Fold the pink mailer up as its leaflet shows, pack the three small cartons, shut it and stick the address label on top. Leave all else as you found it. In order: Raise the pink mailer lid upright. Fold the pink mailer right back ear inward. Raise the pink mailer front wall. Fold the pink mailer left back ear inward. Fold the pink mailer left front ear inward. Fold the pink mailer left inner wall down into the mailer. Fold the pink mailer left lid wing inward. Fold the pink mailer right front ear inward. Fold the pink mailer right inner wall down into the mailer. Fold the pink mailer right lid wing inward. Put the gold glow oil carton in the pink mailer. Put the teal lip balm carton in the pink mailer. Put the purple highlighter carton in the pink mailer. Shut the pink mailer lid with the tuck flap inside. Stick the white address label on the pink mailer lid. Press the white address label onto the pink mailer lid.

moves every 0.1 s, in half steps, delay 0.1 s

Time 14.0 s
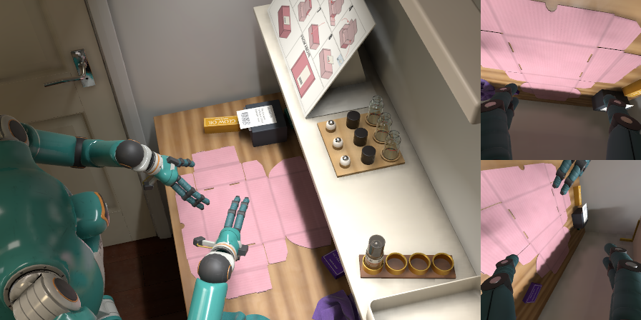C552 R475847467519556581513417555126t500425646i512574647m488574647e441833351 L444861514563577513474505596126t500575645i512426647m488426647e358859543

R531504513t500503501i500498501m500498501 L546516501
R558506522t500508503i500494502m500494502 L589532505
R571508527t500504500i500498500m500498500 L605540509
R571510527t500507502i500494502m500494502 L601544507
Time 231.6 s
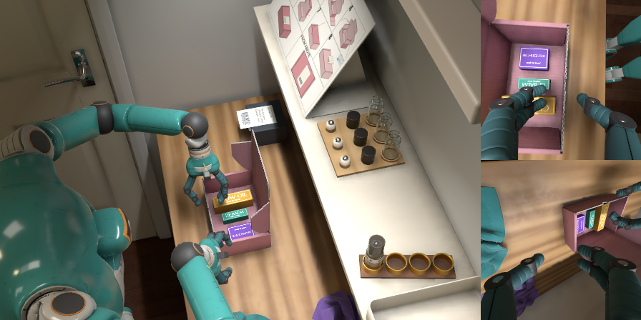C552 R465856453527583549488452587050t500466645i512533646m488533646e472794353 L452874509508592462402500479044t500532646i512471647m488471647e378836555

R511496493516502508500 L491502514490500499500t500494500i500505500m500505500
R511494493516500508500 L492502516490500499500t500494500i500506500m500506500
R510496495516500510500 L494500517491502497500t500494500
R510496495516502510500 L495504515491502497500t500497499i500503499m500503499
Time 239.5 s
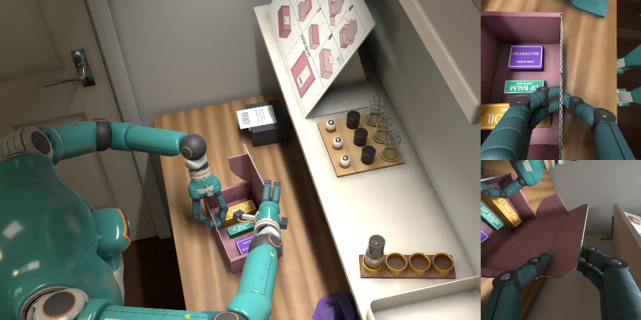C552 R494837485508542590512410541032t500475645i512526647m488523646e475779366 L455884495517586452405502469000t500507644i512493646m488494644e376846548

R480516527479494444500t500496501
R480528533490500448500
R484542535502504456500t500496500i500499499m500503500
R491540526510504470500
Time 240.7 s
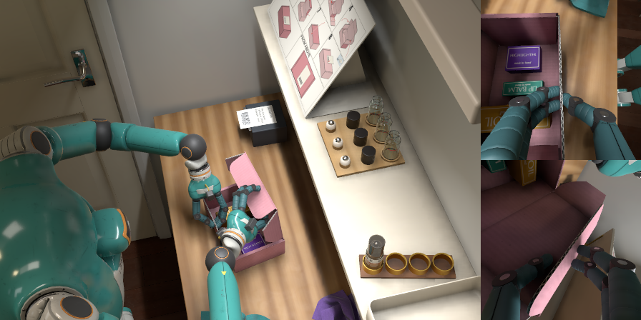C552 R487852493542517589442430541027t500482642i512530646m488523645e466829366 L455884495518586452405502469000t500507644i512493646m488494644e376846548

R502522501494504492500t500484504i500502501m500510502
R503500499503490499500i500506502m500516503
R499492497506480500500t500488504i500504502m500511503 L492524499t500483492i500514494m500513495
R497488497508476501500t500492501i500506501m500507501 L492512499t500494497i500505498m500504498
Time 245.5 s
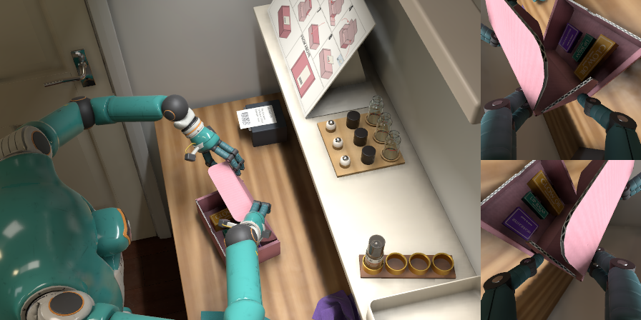C552 R486858477516571569517429569051t500465645i512534647m488533647e475796366 L467859520560570461441572538050t500534646i512465646m488468646e364835560

R463546479517458476500 L470544490508536477500t500501500i500502500m500498500
R478518465509472486500i500498499 L489524502522528503500t500502500
R486484449503492497500 L507504515538518530500t500504499i500499500m500497500
R461458446502508501500 L519496519546512543500i500499500
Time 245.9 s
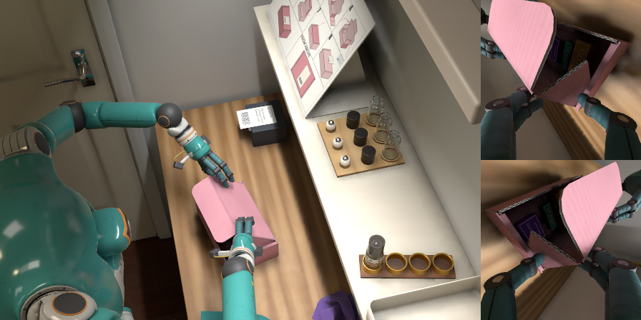C552 R479863471508561579491422561051t500466645i512535647m488533647e472800357 L463865519555571455457570557051t500535646i512466647m488466646e356838559

R430450457503518503500 L520502515546510545500t500504500i500497500m500496500
R430440482505524504500i500498500 L519506507535508533500i500497500
R442434514505526504500 L518508502523506519500t500504500i500495500m500496500
R448440554505526504500i500499500 L517514500513508506500i500496500m500496500
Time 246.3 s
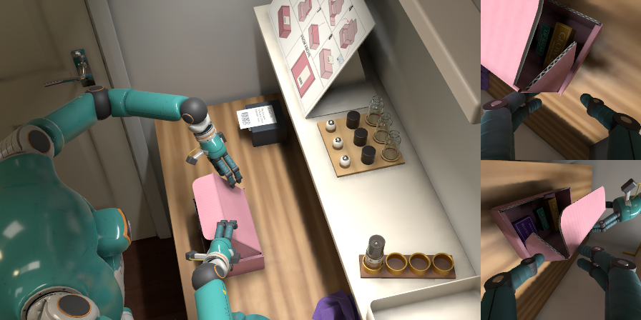C552 R467852464517559579501420560050t500466645i512533646m488533647e467804344 L466866522530592476447537576059t500539646i512462646m488463646e378827561

R450452582507524504500i500501500e532552610 L516518501505514498500t500504500i500495500m500496500
R460474592508524503500e525556629 L517518506496532486500t500504500i500494500m500495500
R469492591506526502500e509558632 L519514511488548479500t500504500
R478502590505524504500e496552628 L524514517486554474500t500505500i500496500m500495500
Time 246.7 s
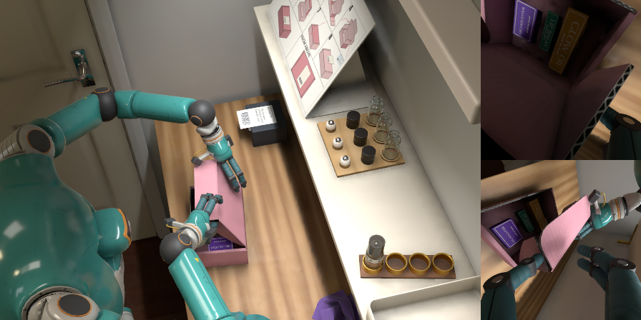C552 R458844480530557577515418555051t500464645i512533646m488533647e471814363 L470869522530591472463538585069t500544645i512456646m488458646e382827559

R484510590507524504500e488546621 L525518519484554471500
R493518587508524503500t500502500 L523520520484552473500t500505500i500495500m500494500
R499518582506522502500 L523514520482550473500i500496500
R499512551502514501500t500502500 L521510520480546472500t500506500i500495500m500494500
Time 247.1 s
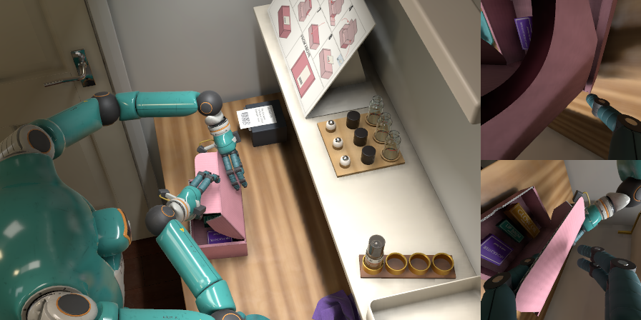C552 R455846498542555573526416548050t500465645i512533646m488533647e469825389 L475872526531581450505551586080t500549645i512451646m488452646e381830558

R500506519t500501500 L518510517478544473500t500503500i500498500m500497500
Rt500499500 L513510505476538477500t500504500i500497500m500496500
Rt500499500 L510510491476532483500t500501500i500499500m500499500
L512510470475526492500
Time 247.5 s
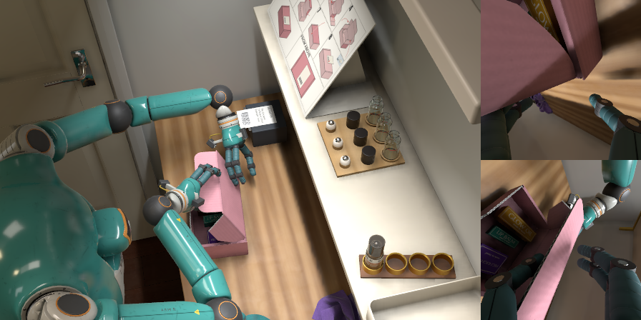C552 R455847503545555571529416546050t500466646i512533646m488533647e466827397 L478874527526565428539561569089t500553646i512447646m488448646e389832552

L518510453475520498500t500498500i500503500m500502500
R501500498 L518506449482508502500t500495500m500503500
L512502460489500507500t500491500i500506500m500506500
L505502479t500488500i500508501m500508501
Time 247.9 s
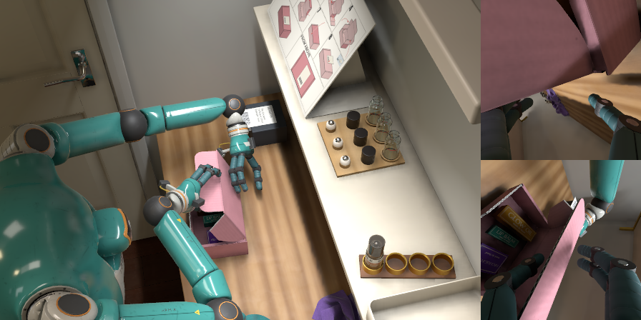C552 R455847502545555571529416547050t500466645i512533646m488533647e466827397 L481875518518552417546571554084t500550646i512449646m488450646e401832543

Lt500502500i500500501m500499500
Li500498500m500497500
Lt500507500
hold
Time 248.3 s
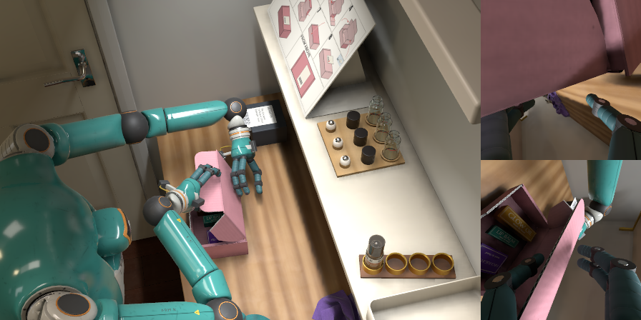C552 R455847502544555571528416547050t500466645i512533646m488533647e467827397 L482875516517551416545572553081t500550646i512451647m488451647e402832542

hold
L499498502
R500498500
hold
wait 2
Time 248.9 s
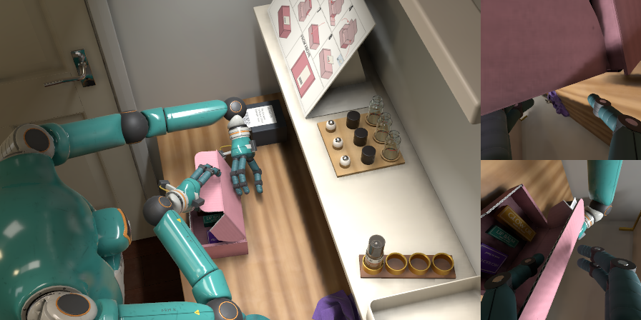C552 R455847502544555571528416547050t500466645i512533646m488533647e467827397 L482875517518551416545572553083t500550646i512450647m488450647e402832542

R470492502501512522500t500502500i500499500m500498500 L494490523497486508500t500496500i500502500m500502500
R442484503501524545500t500506499i500496500m500495499e479516550 L489478545497472516500t500492500i500505500m500505500
R431482504501528553500t500502500i500499500m500498500 L487470550498466518500t500498500i500501500m500501500
R440488503501526551500t500508498i500494499m500494499 L491462539497464520500t500493500i500505500m500505500
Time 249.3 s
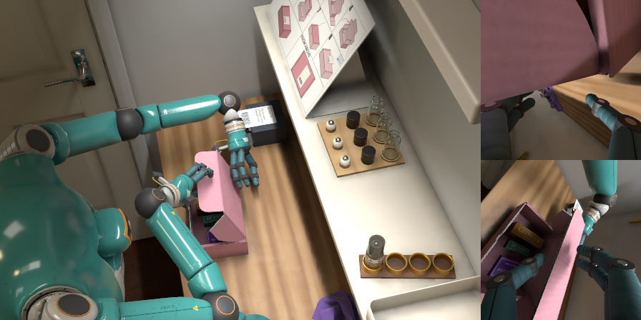C552 R447845502540563567550424542044t500469645i512531646m488530646e464829402 L481872523525552418532575557075t500546646i512453647m488453646e397833546

R448496497501526551500t500502500i500497500m500498500 L500448525496458524500t500501500i500503500
R455500495499526551500t500504500i500497500m500497500 L506430515495450528500t500499500i500505500m500505500e445484542
R456520491500526549500t500510498i500492499m500492499 L507416511494446530500t500499500i500501500m500501500
R460544486501524547500t500500501i500500501m500500501 L506412513494446530500t500492499i500505500m500505500
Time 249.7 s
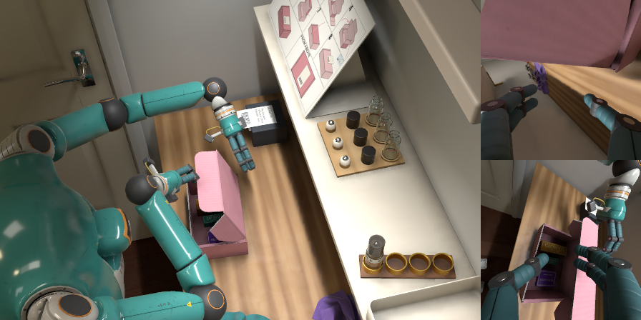C552 R436844502525576560581450529037t500473645i512528646m488527646e457835410 L481859528540556428498580560070t500544646i512457647m488457647e385832554

R474568478501522540500t500504500i500496500m500496500 L504428514494444530500t500498500i500503500m500503500
R488578473499518534500t500499502i500499501m500499501 L500446517494444530500t500495500i500505500m500505500
R504582465500512525500t500502500i500498500m500498500e479550433 L484474522493444532500i500505500m500505500
R515578457500508519500t500506499i500495499m500495499 L467494527493446532500t500496500i500503500m500503500
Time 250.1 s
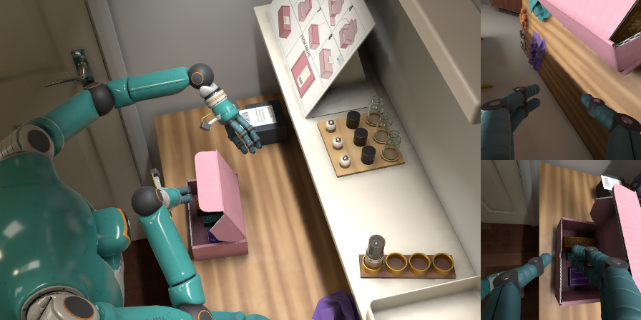C552 R431859497511581557596475516029t500477645i512524646m488523647e448848405 L481846532553564444458577548061t500539646i512461647m488461647e378824562

R526576448501508515500t500501500i500499500m500499500 L445506532493446532500t500487498i500510499m500510499
R533570446500506513500t500504499i500496499m500496499 L434506532495450528500t500498500i500502500m500502500
R525546464499504508500t500498501i500500501m500500501 L453504520498468518500t500490498i500509499m500509499
L483502507t500503501i500500501m500500501
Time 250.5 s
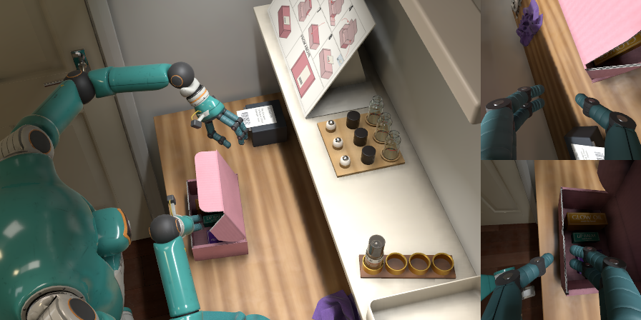C552 R437874486506582557598486511023t500481645i512521646m488520646e445856387 L470847539556574463429566524047t500532645i512467646m488467646e365818568

L499502502499498502500i500499500
Lt500505501
Rt500499500
hold
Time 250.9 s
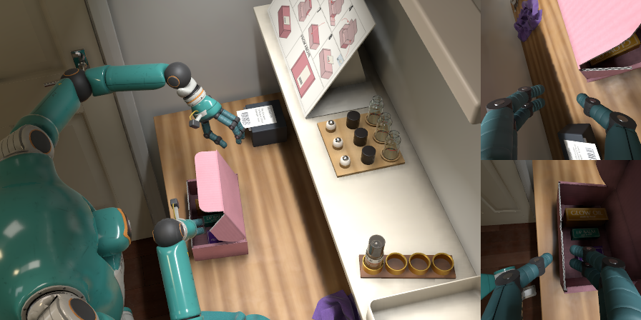C552 R437875486505582557599487510025t500479646i512522647m488521647e445857385 L469847539555575464427565522048t500533646i512467646m488468647e363816569

hold
R504516508500500506500t500502499i500498499m500498499
R507532517499500515500t500507498i500494498m500494498
R510542520498500518500t500505500i500495500m500495500
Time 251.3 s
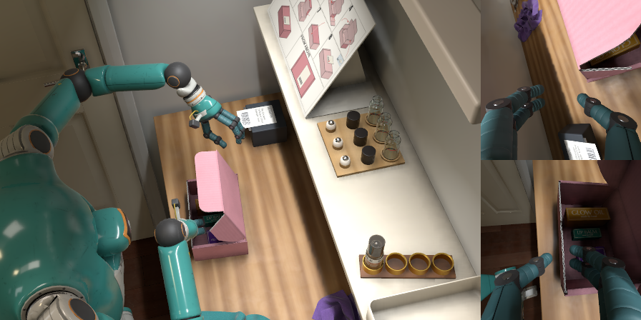C552 R437877487503582556599490510024t500479645i512521646m488520647e444857385 L469847539555575464427565522049t500534646i512467646m488468647e363816569

R508538520498498518500
R504522512t500500501i500500501m500499500
R501508504501500504500t500509497i500493498m500493498
Rt500501500i500498500m500499500
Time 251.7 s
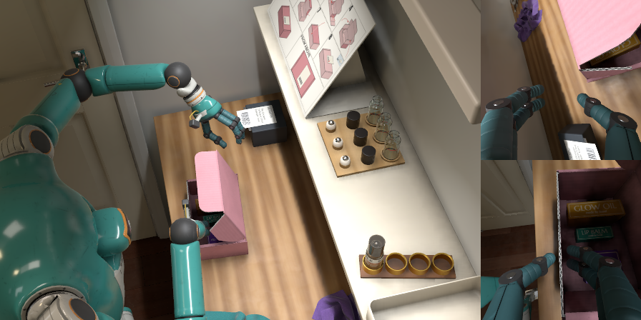C552 R438883490494583556599500511016t500483645i512517647m488515646e443858386 L469847539555575464427565522049t500534646i512467646m488468647e363816569

Rt500504499i500496499m500497499
Rt500499502i500499501m500499501
Rt500502501i500497501m500497501
Rt500503501i500497501m500497501
Rt500504500i500495500m500495500
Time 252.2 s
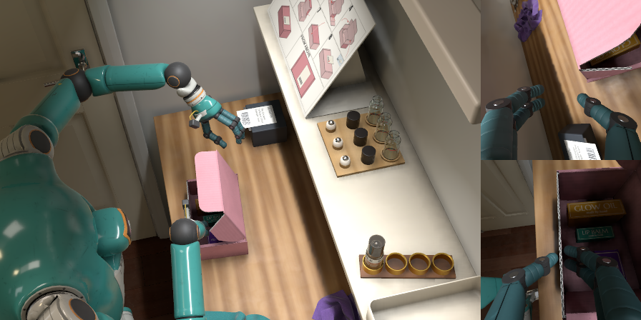C552 R438883490493583556599500511008t500487645i512513647m488512646e443858386 L469847539555575464427565522049t500534646i512467646m488468647e363816569

Rt500505500i500494500m500495500
Rt500505500i500494500m500495500
Rt500504498i500496498m500496498
R500500500t500513493i500490494m500489494
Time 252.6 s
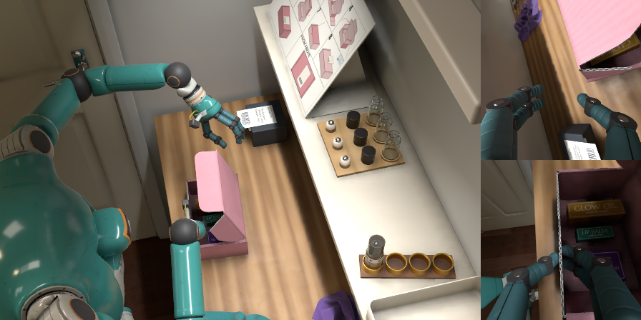C552 R438883490494583556599500511000t500491646i512508648m488508648e443858386 L469847539555575464427565522049t500534646i512467646m488468647e363816569

Rt500521487i500483490m500483490
R503498499t500523486i500482490m500482490
R513498494i500482491m500482491
R524498485500498500500
R538498477
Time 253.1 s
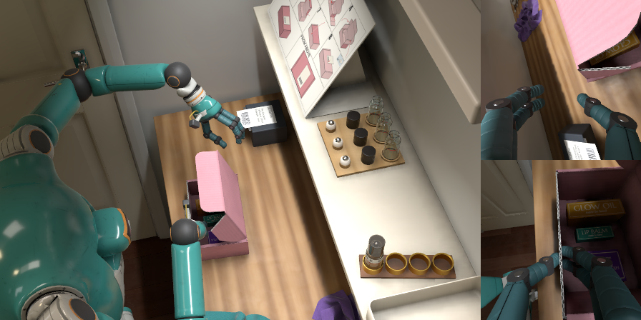C552 R439883490493583556599500511000t500493645i512507646m488507646e443858386 L469847539555575463427565522049t500534646i512467646m488468647e363816569

R543498475500498500500m500481491
R548498472500498500500
R550498473500498500500
R548500472500496500500i500485492m500480489e522480472
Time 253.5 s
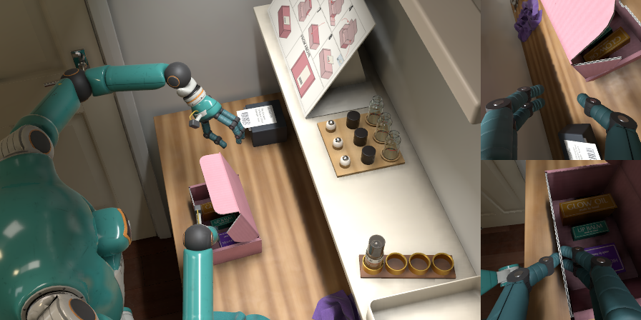C552 R448883485493583556599500513000t500493645i512506646m488508647e446855380 L469847539555575464427565522049t500534646i512467646m488468647e363816569

R545500473500494500500
R539500478500492500500
R532500481500492500500
R518500489
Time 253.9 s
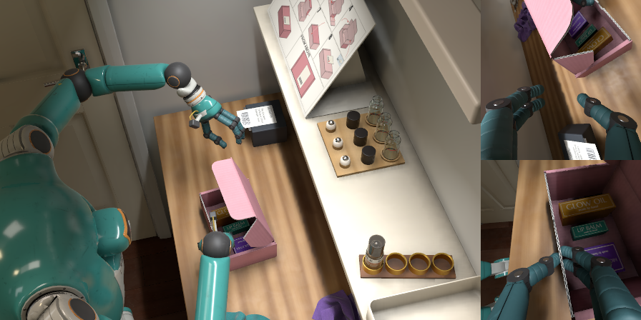C552 R457883479490583555598500517000t500493644i512506646m488508646e451851375 L469847539555575464427565522049t500534646i512467646m488468647e363817569

R508500496
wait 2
Rt500517491i500488495m500484493
Rt500506497i500496498m500494498
Rt500499500i500501500m500501500
Rt500498500i500502500m500502500
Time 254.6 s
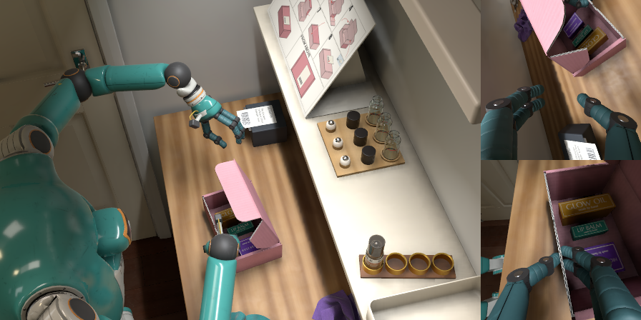C552 R460883478489583555598500519000t500492645i512506646m488508647e451850374 L469847539555575464427565522049t500534646i512467646m488468647e363816569

Rt500497500i500503500m500503500
Rt500497500i500504500m500504500
Rt500492500i500508500m500507499
Rt500494500
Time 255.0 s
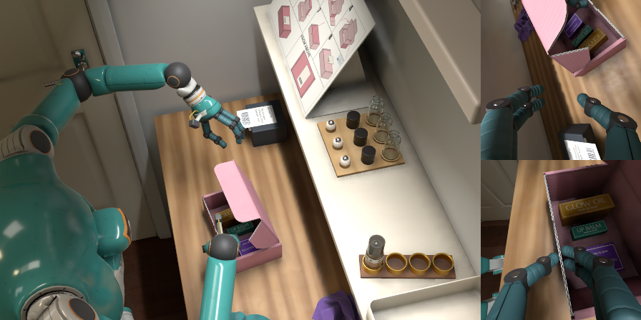C552 R460883478489583555598500519004t500489645i512509646m488512647e451850374 L469847539555575464427565522049t500534646i512467646m488468647e363816569

Rm500504500
Rt500498500i500503500
hold
hold
Ri500501501
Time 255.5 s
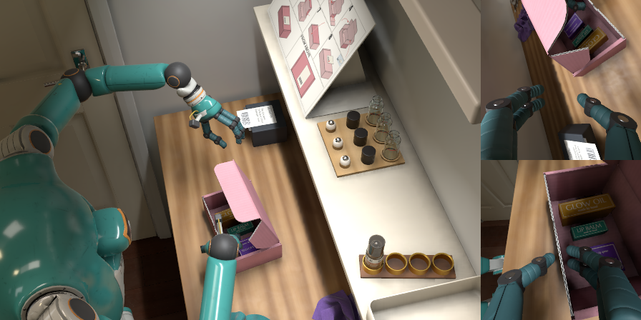C552 R460883478489583555598500519018t500482645i512517646m488517647e451851374 L469847539555575464427565522049t500534646i512467646m488468647e363816569

hold
R499494496
R502472482
R505448466t500498501i500502500m500502500
R513440451499492489500
R519446439501484479500t500496500i500504500m500504500
